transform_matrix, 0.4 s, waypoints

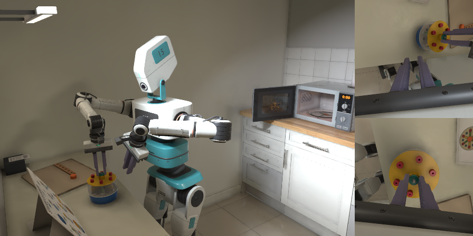R 415 -27 141, 0 0 -100, 91 -42 0, 24. L 390 181 223, 0 -50 -86, 1 -86 50, 20. Base. Camera 1006 1203 778, -64 -72 -27, -74 67 -3
right matrix: 0.416 0.909 0.001 0.415 0.909 -0.416 0.005 -0.027 0.004 -0.001 -1.000 0.141; gripper: 0.024
left matrix: 1.000 0.007 0.003 0.390 0.008 -0.865 -0.502 0.181 -0.001 0.502 -0.865 0.223; gripper: 0.020
base: 0.000 0.000 0.000

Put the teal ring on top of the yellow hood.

right matrix: 0.420 0.907 -0.002 0.415 0.907 -0.420 0.005 -0.027 0.003 -0.004 -1.000 0.140; gripper: 0.037
